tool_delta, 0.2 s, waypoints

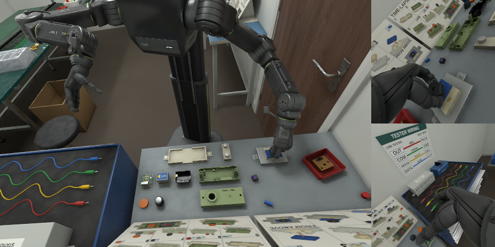R -366 373 451, 50 58 -65, -86 24 -44, 81, tips 13 -10 103, 18 89 104, 3 90 105, -11 90 102, -24 88 86. L 272 700 420, 1 100 0, 35 0 94, 32, tips 13 -16 104, 19 -60 106, 5 -61 105, -8 -37 47, -18 -35 42. Base. Camera 1563, -10 76 65, 99 13 0

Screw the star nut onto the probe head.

R500500501 L500499500501501538486t501481496i499508498m500507498r500500500l501501501 B500500500
